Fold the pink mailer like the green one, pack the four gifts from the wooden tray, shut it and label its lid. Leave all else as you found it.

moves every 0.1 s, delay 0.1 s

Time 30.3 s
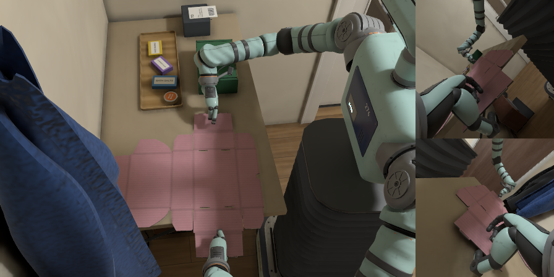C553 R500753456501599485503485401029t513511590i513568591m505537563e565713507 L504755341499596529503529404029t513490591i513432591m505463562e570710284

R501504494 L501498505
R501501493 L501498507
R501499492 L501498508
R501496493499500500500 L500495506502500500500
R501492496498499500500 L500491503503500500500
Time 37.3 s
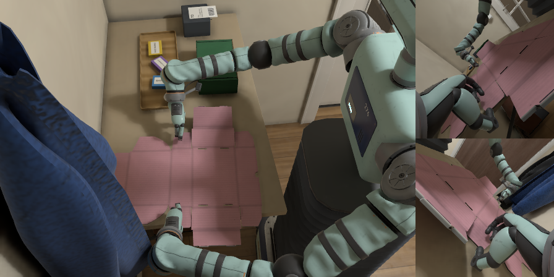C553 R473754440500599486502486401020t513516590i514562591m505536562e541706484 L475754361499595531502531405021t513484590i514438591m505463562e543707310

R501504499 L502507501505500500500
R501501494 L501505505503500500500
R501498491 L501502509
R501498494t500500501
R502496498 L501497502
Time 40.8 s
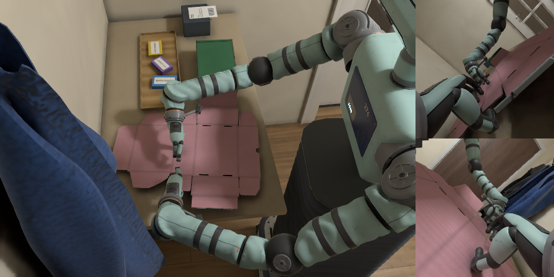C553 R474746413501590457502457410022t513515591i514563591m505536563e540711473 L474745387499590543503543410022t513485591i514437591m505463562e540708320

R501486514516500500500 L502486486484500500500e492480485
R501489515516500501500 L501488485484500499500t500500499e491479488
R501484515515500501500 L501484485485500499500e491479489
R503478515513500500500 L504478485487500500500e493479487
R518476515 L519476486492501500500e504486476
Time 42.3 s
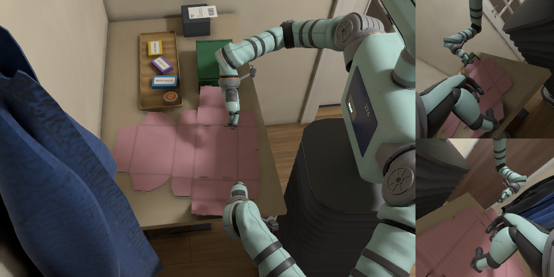C553 R521736438499599487502487401022t513515591i514563591m505536563e571708514 L522735365499599514503514401022t514485590i514437591m505463562e566697279

R525530511e532515502 L525531490
R513521506 L513521494
R504507502 L504507498
hold
R500499500
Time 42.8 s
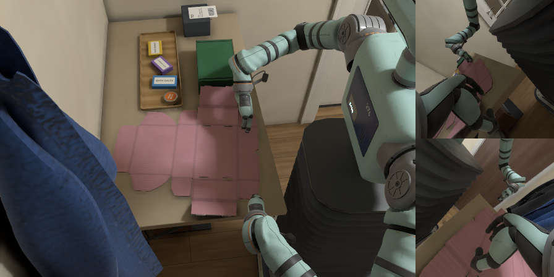C553 R527745441500599486502486401022t513515591i514563591m505536563e580712515 L529745362500599514503514401022t514485590i514437591m505463562e573701277

hold
hold
R499483511500503500500 L496489516500502500500
R494470521500506500500 L491479532500504500500
R482474520499505500500 L490476539500504500500
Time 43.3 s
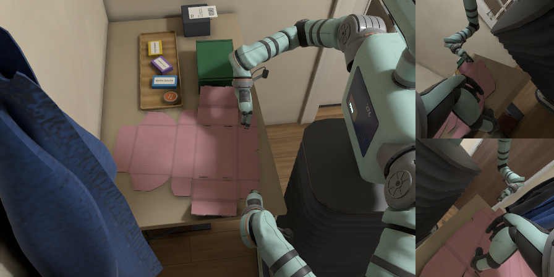C553 R526738445499599487498487401022t513515591i514563591m505536563e581708518 L527740368500599514500514401022t514485590i514437591m505463562e566701281

R470483514499503500500 L488478537500504500500
R463488510 L477483527500503500500
R460490508 L466489517
R460494508501500500500 L461492512e475500525
R460498510 L459494510
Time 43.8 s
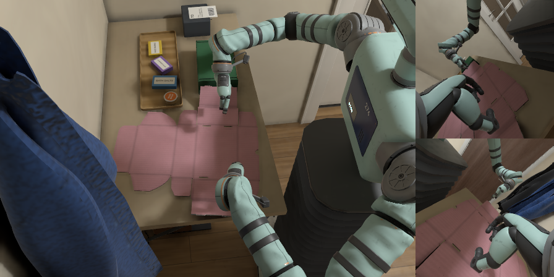C553 R505733452500599486496486401022t513515591i514563591m505536563e567703515 L512733382501599513495513401022t514485590i514437591m505463562e549700294

R461502513502500501500 L458497506
R462505515 L458499502
R464508515502502500500 L458503497
R466511515503504500500 L458506492
R471520516503508501500 L460509490
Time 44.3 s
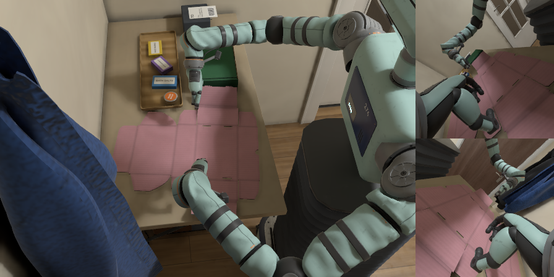C553 R484737460500599489493489401022t513515591i514563591m505536563e553701507 L488734383502599514495514401022t514485590i514437591m505463562e538698307

R479528515503512501500 L464514490
R489526509502509501500 L473525490
R498521503 L484532490
R502519499 L493522493
R502518498
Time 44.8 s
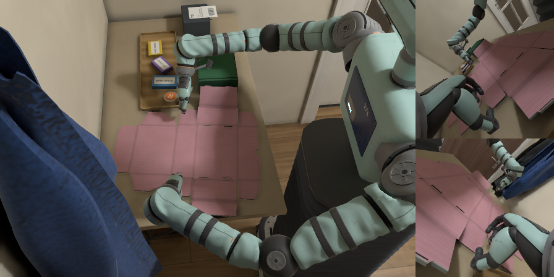C553 R478750464498600491482491402022t513515591i514563591m505536563e552705502 L474746379501599514495514401022t514485590i514437591m505463562e535700318

R501513498 L501500498
R501508498
R502503493499498500500
R502500489498495500500
R502498487498494501500
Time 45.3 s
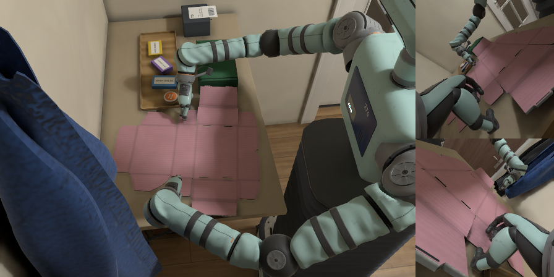C553 R478755461499599489486489402022t513515591i514563591m505536563e551707499 L474747379501599514496514401022t514485590i514437591m505463562e535700318

R502498486498494501500
R502498486498494500500
R501497488498495500500
R500495495499497500500
R500494502
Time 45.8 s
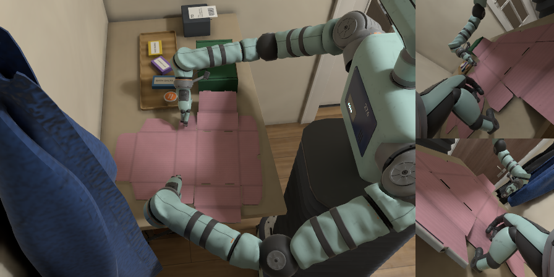C553 R478754455499599486495486401022t513515591i514563591m505536563e548707495 L474747379501599514496514401022t514485590i514437591m505463562e535700318

hold
R501497501
hold
R501498500
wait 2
R501502501500497501500 L506509501500498500500
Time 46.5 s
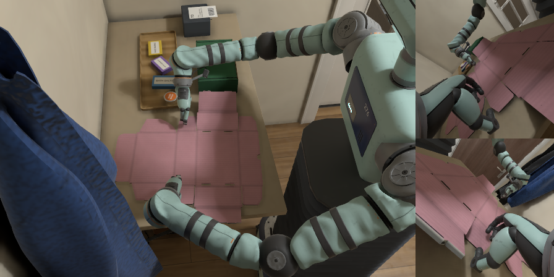C553 R478754456500599486495486401022t513515591i514563591m505536563e548707496 L474747379501599514496514401022t514485590i514437591m505463562e535700318

R500505502500495501500 L510520502500497500500
R500503501500497500500 L507519501500498501500
L504513499
L502507499500499500500
hold
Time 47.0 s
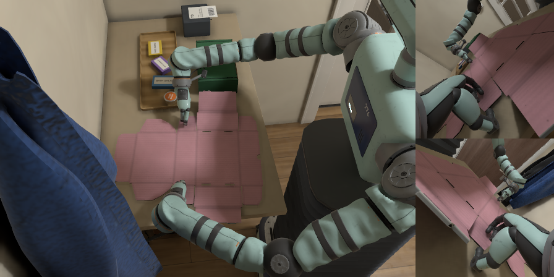C553 R477755457500599486500486401021t514516590i514563591m505536563e546706494 L477755379500599514499514401022t514485590i514437591m505463562e538705318

hold
Lt500500501
hold
hold
L500499499
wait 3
R501499497 L501499502
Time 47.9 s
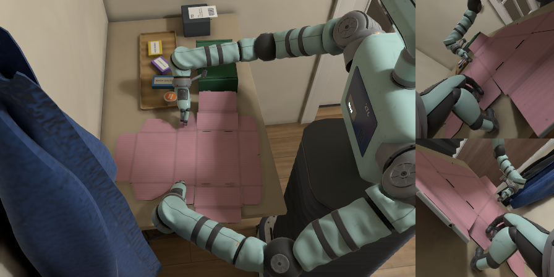C553 R477755457500599486500486401021t514516590i514563591m505536563e546706494 L477755379500599514499514401021t514484591i514437591m505463562e538705318

R501499495 L501499505
R501499494 L501499506
R501498494 L501499505
L501499503
R502498497 L501498502
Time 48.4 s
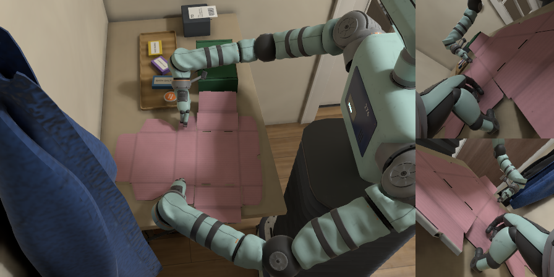C553 R477755455500599486500486401022t513515591i514563591m505536563e546707493 L477755381500599513500513401023t514485591i514437591m505463562e538705319

R502494497 L501494502
R501488497 L502488502t499498499
R501485496 L502485503
R502485495 L502485504
R501486494t499503498 L501486506
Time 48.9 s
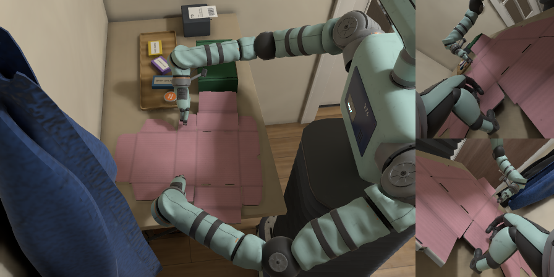C553 R477750454500599486500486401023t514513592i514563591m505536563e546706495 L477750382500599513500513401023t513486591i514437591m505463562e537703318

R501486493 L501486507t500497499
R501487492 L502487507
R501489491t500504498 L501489507
R501493494 L501493505
hold
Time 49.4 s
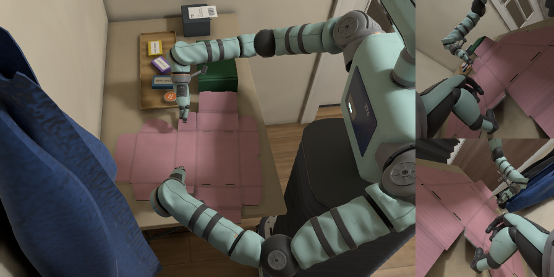C553 R477745451500599486500486401021t513516589i514563591m505536563e546704496 L477745385500599513500513401022t513485590i514437591m505463562e536701318

Lt501498500
Rt500502500
R501499498
R501497495501500500500t500501501 L501497503499500500500t501498500
R501493489503500500500 L501493509497500500500
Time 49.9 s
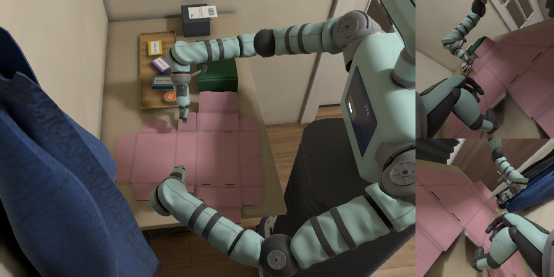C553 R477744451500599487500487401021t513516589i514563591m505536563e545704496 L477744386500599513500513401022t514484590i514437591m505463562e535700318

R501491485504500500500 L502491514496500500500
R501492483505500500500t500501501 L502491516495500500500
R501494481506500500500 L501493517494500500500t500498501
R501496481506500500500 L501495518494500500500
R501499481506500500500t501500502 L501497517494500500500t500499501
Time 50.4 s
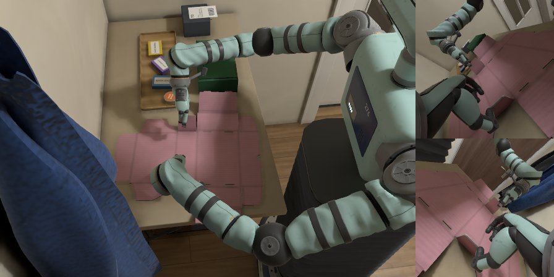C553 R477740443499600497499497400020t513517589i514563591m505536563e542701494 L477741394500600502500502400020t514483590i514437591m505463562e531696325

R500501481506500500500 L501499517494500500500
R501503482502500499500 L501501516498500501500
R501504484494500500500 L501502515506500501500
R501506487488500500500t501498502 L501503513512500500500t500501500
R501506491485500500500t501496503 L501503509514500500500
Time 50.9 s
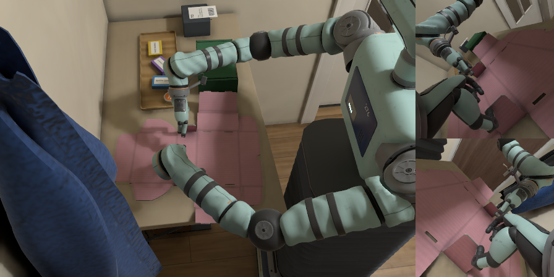C553 R477741433500600494500494400018t513519589i514563591m505536563e541703489 L477742403500600506500506400020t514483591i514437591m505463562e531697331

R502507494484500500500t501495503 L501504507515500500500
R501504494484500500500 L502504506516500500500t501501500
R501504495484500500500t500498500 L502504504516500500500
R502505495484500501500 L502506502516500500500
R502508496485500501500 L502508502515500500500
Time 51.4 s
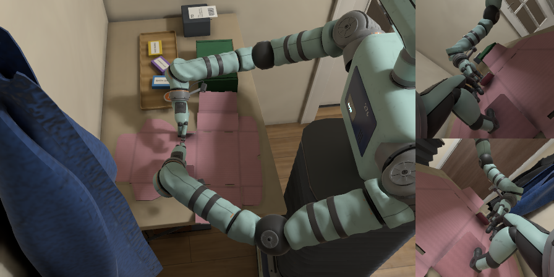C553 R477745429500593464500464407023t514514592i514563591m505536563e545711486 L477745407501594535499535406022t514485591i514437591m505463562e536706332

R501511498487500500500t500500499 L501510501514500501500
R501512498490500500500t500501499 L501512501511500501500
R501513498494500500500 L501514501506500500500
R501506500499500500500 L501506499501500500500
R501489503503500500500t501500500 L501489496497500500500
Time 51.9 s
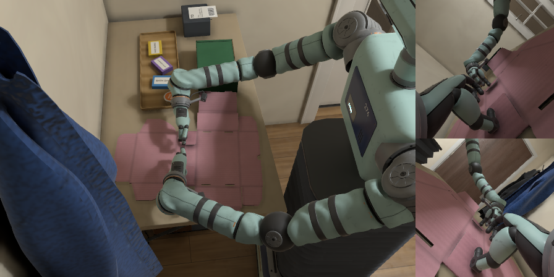C553 R477750428500587450500450413022t514515591i514563591m505536563e545714481 L477750408500587550499550413021t514484591i514437591m505463562e539710336

R501479506506500500500 L501480493494500500500
R501479509511500500500 L501479490489500500500e492485482
R502484512515500500500t500501499 L502483487485500500500
R502488513516500500500t499501500 L502488485484500500500t499500500
R501488514515500500500 L501488485485500500500
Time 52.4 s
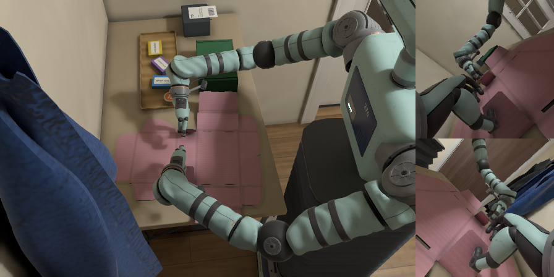C553 R477742435500595470500470405022t515515590i514563591m505536563e545708489 L477742401500596529499529404022t514485591i514437591m505463562e535704327

R501482515514500500500t499500500 L501482484486500500500
R509477515511500500500t499500500 L509477484489500500500
R526477513506500500500 L526476486
R539481512 L539481487
R546488512 L546488486
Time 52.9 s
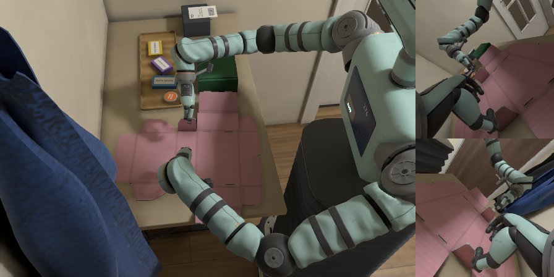C553 R487732443499599487500487401021t514516590i514563591m505536563e550702502 L486733393499599514500514401022t514485591i514437591m505463562e536698313

R547494512 L547494486
R546498512e535504524 L546498486500501499500
R546501512e537504521 L545501487
R545505513e538503520 L545505487
R545508513 L546508486
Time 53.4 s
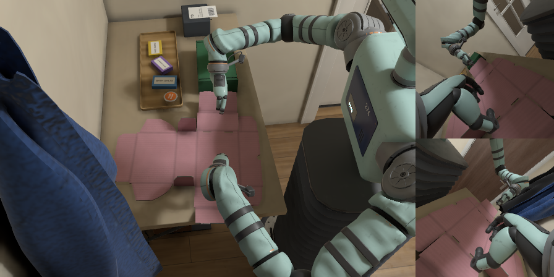C553 R512732450499599486500486401021t514516590i514563591m505536563e571704517 L511732386499599514499513401022t514485591i514437591m505463562e548700296

R546510512 L546510486
R541515512 L541515486
R531527511 L531527487
R520529508 L520528491
R509515504 L509515496
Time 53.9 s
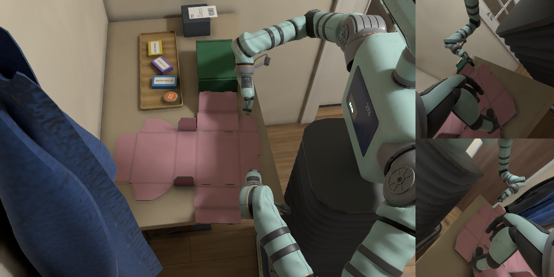C553 R531743457499599486500486401021t514516590i514563591m505536563e591706522 L530743379500599514499514401022t514485591i514437591m505463562e562706286

R502503501
hold
hold
R502507499 L502508499
R502516498e504513492 L502517498
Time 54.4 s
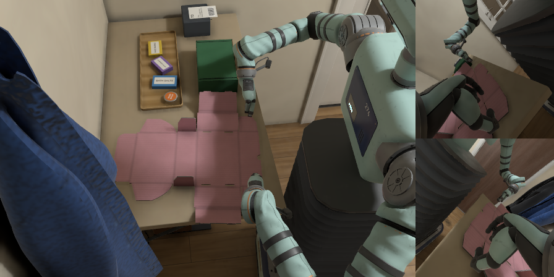C553 R531746457500599486500486401021t514516590i514563591m505536563e592707521 L530746379500599514499514401022t514485591i514437591m505463562e564707286

R502519498500501499500 L501518498
R502517498 L501516499
R501513498 L501513500
R501509499 L501510500
R501504500 L501505499
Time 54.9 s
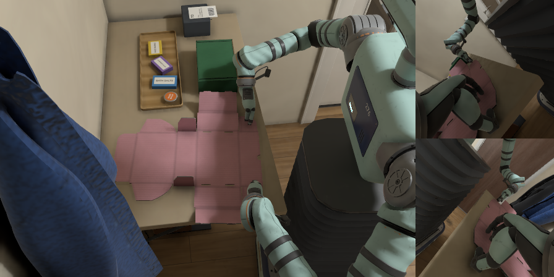C553 R531755456501599486499486401021t514516590i514563591m505536563e593713518 L530755378500599514499514401022t514485591i514437591m505463562e566711288

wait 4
R500499499
hold
hold
R500499497 L501499502
R500499495 L501499505
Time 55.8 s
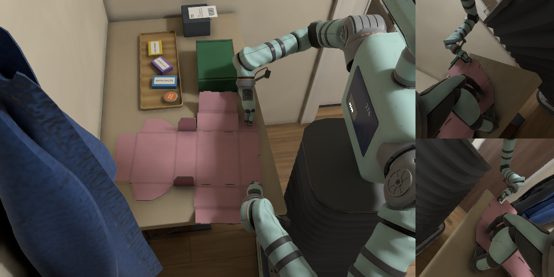C553 R531755456500599486499486401021t513516590i514563591m505536563e593713517 L530755379500599514499514401021t513484590i514437591m505463562e566711288

R501499494 L501499506
R501499494 L501498505t501501501
L501498503
R501498498 L501498502
R501494498 L501494502
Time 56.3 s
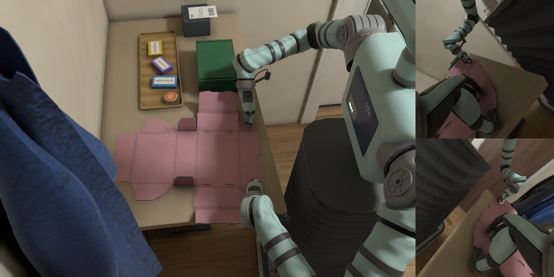C553 R531755454500599486499486401023t514514591i514563591m505536563e592713517 L530755380500599514499514401024t514486591i514437591m505463562e565712289

R501489497 L501489502t500498499
R501486496t500502499 L501486503
R501485495t500503499 L501486504t499496498
R501486494 L501486506
R501487493500500500500 L501486507
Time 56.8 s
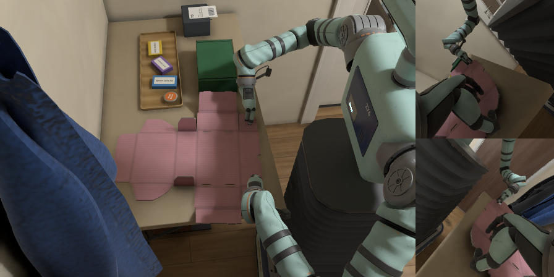C553 R531749452500599486499486401023t514514591i514563591m505536563e590711519 L530749382500599513499513401024t514487591i514437591m505463562e563709289

R501488492t500504499 L501487508t499495498
R501489492 L501489508
R500493495 L501493506t500495498
Rt500504499 L501497503t500495498
R501499499 Lt500495499
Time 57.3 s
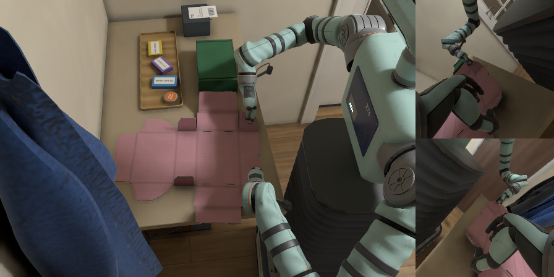C553 R531745450500599486499486401022t514515590i514563591m505536563e588709519 L531745384500599513499513401021t514484589i514437591m505463562e560708290

hold
hold
Rt500503500
R501498496501500500500 L501498505499500500500t499498501
R500494491503500500500e492502497 L501494510497500500500
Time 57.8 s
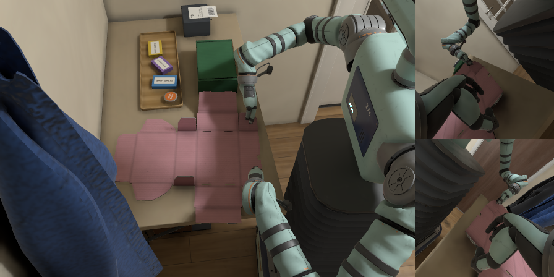C553 R531744449500599487499487401021t513516590i514563591m505536563e588709519 L531744385500599513499513401020t514483589i514437591m505463562e559707291

R500492486504500500500t500503501 L500492515496500500500t499499502
R500492484505500500500 L500493517495500500500
R500494483506500500500 L500495518494500500500
R500496482506500500500 L500497519494500500500t499499502e482501522
R500497482506500500500t501501501 L500499519494500500500t499500502
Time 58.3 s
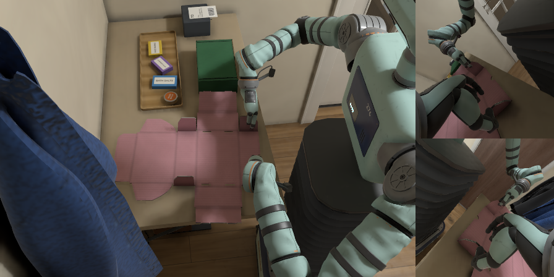C553 R531741441500600498499498400019t513518590i514563591m505536563e578709517 L531740393500600502499502400020t513483589i514437591m505463562e549706300

R500498482506500500500 L501501518494500500500
R500500483502500500500t501499500 L501503517498500500500t499502503
R501502485494500500500t500499500 L500505514506500500500
R501503487488500500500t500499500 L501506511512500500500t499503503
R501503489485500501500t500499500 L501506508515500500500t499505503
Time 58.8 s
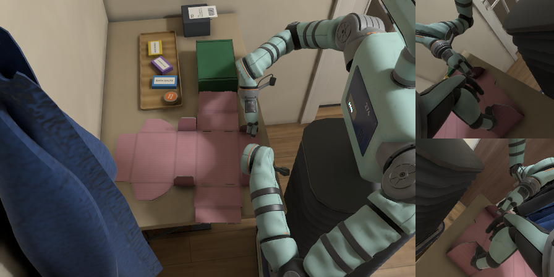C553 R531742433501600494499494400020t514517591i514563591m505536563e575713512 L531742402500600505499505400020t513483591i514437591m505463562e547709307

R501504492485500501500e523519492 L501504506516500500500t500503501
R501504494485500500500t500499500e523519490 L501504505516500500500
R501505495484501500500e521517490 L502505505516500500500
R501506496484501501500 L501506504516500500500t501500499
R501508497485500501500 L501508502515500500500
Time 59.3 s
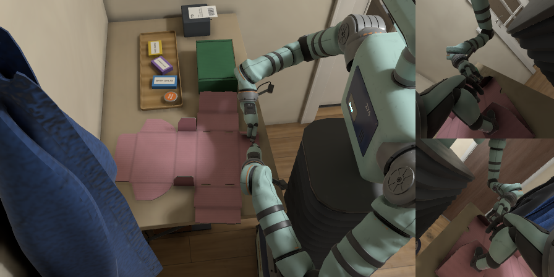C553 R531745428500593464499464407021t514516591i514563591m505536563e587722508 L531745406501594535499535406023t513486592i514437591m505463562e559719304

R501511498487500500500 L501511501514500500500
R501513498490500500500 L501513500511500500500t501500499
R501514498494500500500 L501514501506500500500t501500499
R501506500499500500500 L501506500
R501489503503500500500 L501489497498500501500
